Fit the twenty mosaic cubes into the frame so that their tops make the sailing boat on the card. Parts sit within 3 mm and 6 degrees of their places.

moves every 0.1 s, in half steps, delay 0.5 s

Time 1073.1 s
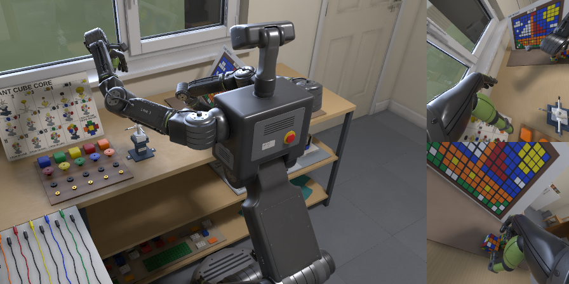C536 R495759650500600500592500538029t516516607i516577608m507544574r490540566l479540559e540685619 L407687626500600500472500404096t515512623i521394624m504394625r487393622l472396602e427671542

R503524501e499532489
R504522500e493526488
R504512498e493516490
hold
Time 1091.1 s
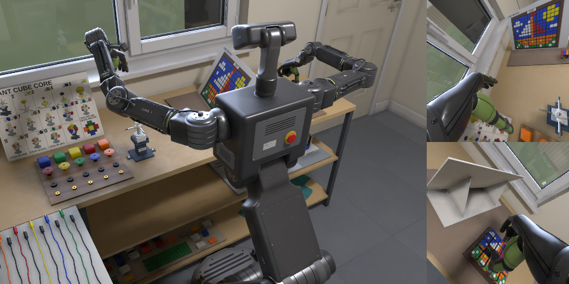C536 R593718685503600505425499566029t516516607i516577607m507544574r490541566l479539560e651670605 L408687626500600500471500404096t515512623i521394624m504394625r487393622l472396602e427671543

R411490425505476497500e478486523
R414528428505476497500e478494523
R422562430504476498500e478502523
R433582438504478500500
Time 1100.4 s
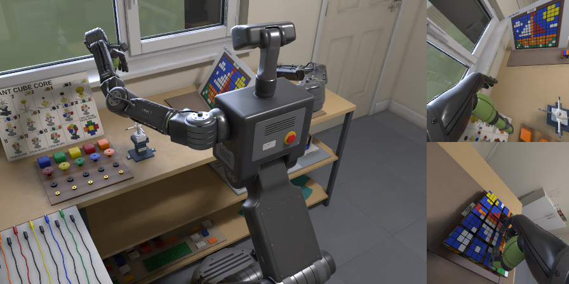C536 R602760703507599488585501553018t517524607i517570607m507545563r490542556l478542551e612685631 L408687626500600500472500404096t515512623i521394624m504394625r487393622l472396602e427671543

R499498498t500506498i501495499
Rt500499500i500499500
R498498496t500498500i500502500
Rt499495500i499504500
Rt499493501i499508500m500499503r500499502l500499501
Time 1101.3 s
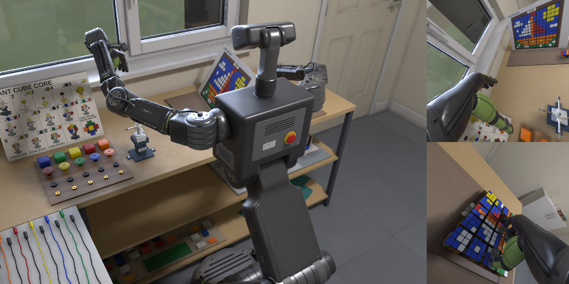C536 R602759703507599488585501553020t517523607i517570608m507545563r490542556l478542551e613685631 L408687626500600500472500404096t515512623i521394624m504394625r487393622l472396602e427671543

Rr500500502l500500503
R499482494r500500502
R498458488r500500502
R492434468r500500502l500500502
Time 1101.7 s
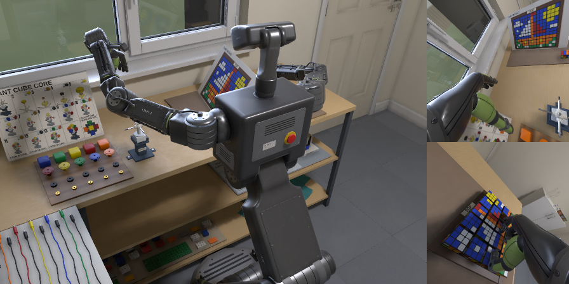C536 R602759702507599488585501553029t516517607i516577608m507543570r490540561l479539555e613685631 L408687626500600500472500404096t515512623i521394624m504394625r487393622l472396602e427671543

R480420441501504502500i500499500r500500502e550458483
R470414418503506501500e551460480
R465416408503504501500e544466481
R457424403504504503500 Le500496500
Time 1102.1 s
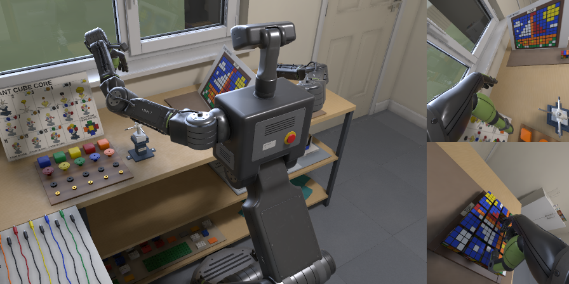C536 R602757702507599488585501553029t516516607i516578608m507543574r490540564l479539558e613684631 L408687626500600500472500404096t515512623i521394624m504394625r487393622l472396602e427671543

R449436400504504503500
R437450402504504503500
R423472403501502502500
R412490406501502502500e455484526 Le501500502
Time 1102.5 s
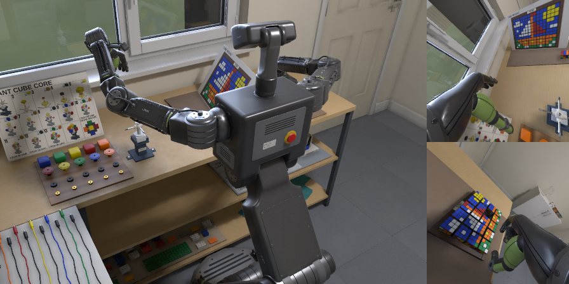C536 R597740688506599490586500551029t516516607i516577608m507543574r490540566l478539560e624676627 L408687626500600500472500404096t515512623i521394624m504394625r487393622l472396602e427671543

R400506415502500504500e431466537 Le500500500
R394516427504500503500e408458540
R389526436504502503500e383460539
R388532446504502503500e372464532
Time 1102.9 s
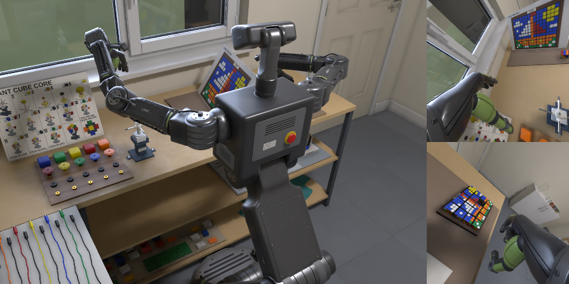C536 R585728667504600494587500549029t516516607i516577608m507543574r490540566l478539560e630672625 L408687626500600500472500404096t515512623i521394624m504394625r487393622l472396602e427670543

R388536455504500503500e366476521
R388542464504500503500e372504511
R387544474e381526502
R387548483e380540491
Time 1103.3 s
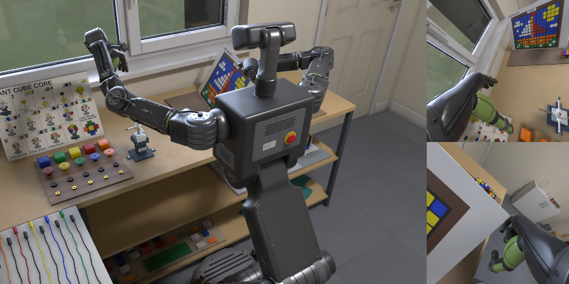C536 R563731650502600497587500548029t516516607i516577608m507543574r490540566l478539560e616666631 L408687626500600500472500404096t515512623i521394624m504394625r487393622l472396602e427671543

R387548492e386540481
R395550499
R408550501
R436546502501498502500
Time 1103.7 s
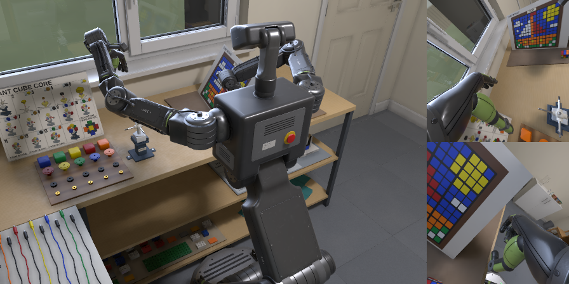C536 R538739642501600500588499548029t516516607i516577608m507543574r490540566l478539560e587662636 L407687626500600500472500404096t515512623i521394624m504394625r487393622l472396602e427670543

R470542503
R493532504
hold
hold
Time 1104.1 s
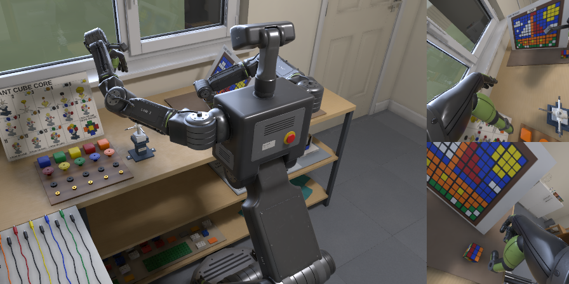C536 R514751641501600500588499548029t516516607i516577608m507543574r490540566l478539560e562671632 L407687626500600500472500404096t515512623i521394624m504394625r487393622l472396602e427671542

hold
hold
hold
hold
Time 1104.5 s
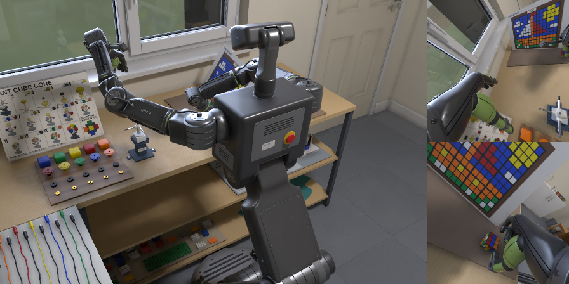C536 R507759641501600500588499548029t516516607i516577608m507543574r490540566l478539560e552678628 L407687626500600500472500404096t515512623i521394624m504394625r487393622l472396602e427671542

R505500502
hold
hold
hold
R504506503499500503500
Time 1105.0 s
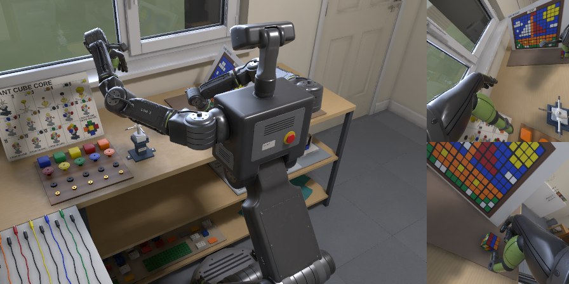C536 R507759641500600500588499548029t516516607i516577608m507543574r490540566l478539560e552679628 L407687626500600500472500404096t515512623i521394624m504394625r487393622l472396602e427671542

R503514505
R502520504
R500520500
R502512499
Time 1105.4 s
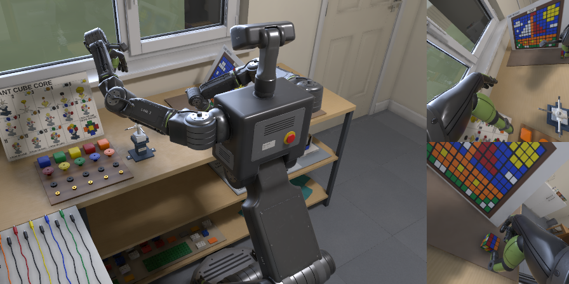C536 R507759642500600500588500548029t516516607i516577608m507543574r490540566l478539560e553679628 L407687626500600500471500404096t515512623i521394624m504394625r487393622l472396602e427671542

hold
hold
hold
Rt501512499i501488500
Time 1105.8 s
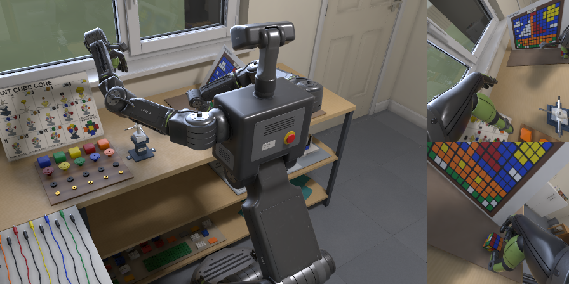C536 R507763642499600500588501548029t516516607i516577608m507543574r490540566l478539560e553681628 L407687626500600500472500404096t515512623i521394624m504394625r487393622l472396602e427671542

hold
Rt501510500i501493500
Rt500499500i500499499
Rt500500498i501495497m500500498r500500498l501500498
Rt500504497i502490496m500500497r500500497
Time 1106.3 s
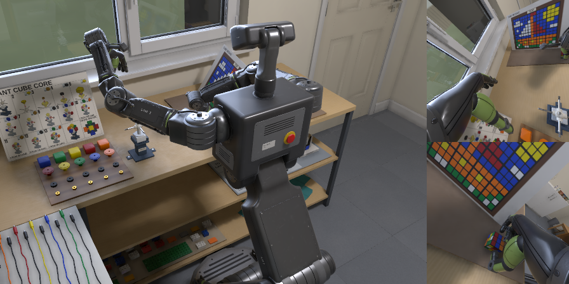C536 R507764642499600500588501548029t516516607i516577608m507543574r490540566l478539560e552682627 L407687626500600500471500404096t515512623i521394624m504394625r487393622l472396602e427671542

R503480501t500507497m500500497r500500497l501500497
R502448499t501509497i502489496m500500497r500500497
R508426498t501510497m500500497r500500497l501500497
R521418498m500500497r500500497
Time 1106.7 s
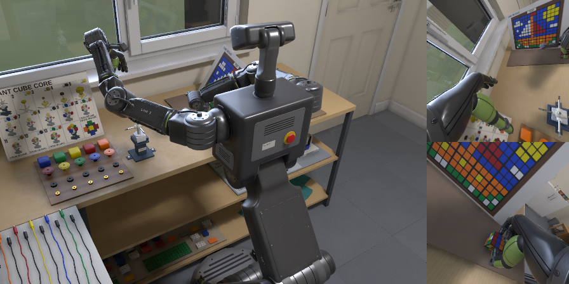C536 R507764642499600500588501548018t517524607i517570608m507543574r490540566l478539560e552682627 L407687626500600500472500404096t515512623i521394624m504394625r487393622l472396602e427671542

R553428497m500500497r500500497l500500498
R590444495t500510496m500500497r500501497l500500498
R614454498e603460527
R624460504m500500497l500501498e614460519
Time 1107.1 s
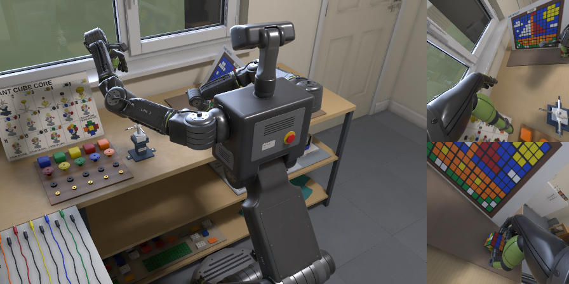C536 R507759642499600500588501548018t517523607i518568607m507543570r490540562l479539557e553679628 L407687626500600500472500404096t515512623i521394624m504394625r487393622l472396602e427671542

R625464513m500501498r499501498
R624466520499498498500
R622464533
R620470543499498498500m500501499r500502499l500501499e621480477
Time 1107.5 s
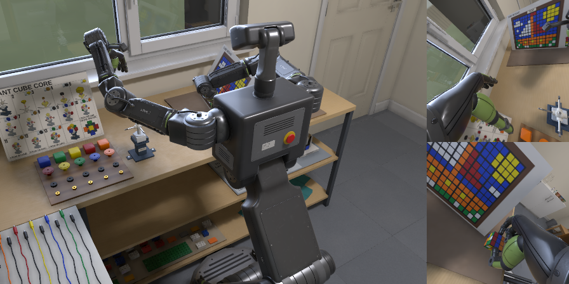C536 R518744642499600500587501548018t517523607i518568608m507543566r491540559l479539554e567669634 L407687626501600500472501404096t515512623i521394624m504394625r487393622l472396602e427671542

R614476553501498497500
R610480562501498497500
R605486571
R601494580502498499500
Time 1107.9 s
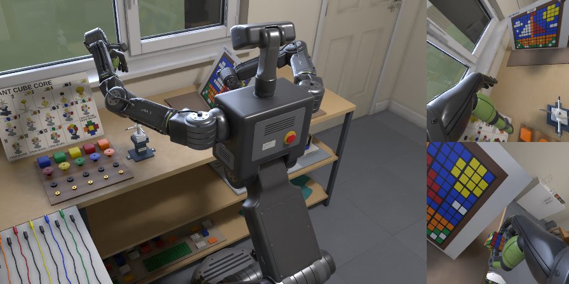C536 R545736645499600500587501549018t517523607i518568608m507544564r490541557l479540552e594662636 L408687626500600500471500404096t515512623i521394624m504394625r487393622l472396602e427670542

R591504586502498499500e545504474
R584516591
R579524594
R577532595502498499500
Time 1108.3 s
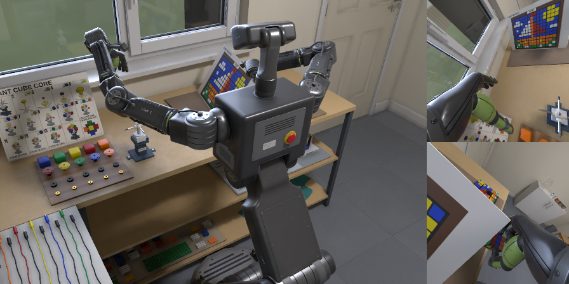C536 R570730656499600500586501551019t517523607i518568608m507545563r490543556l478541551e620660629 L408687626500600500471500404096t515512623i521394624m504394625r487393622l472396602e427670542

R572536598
R569540597e467512522
R565542592
R559542589
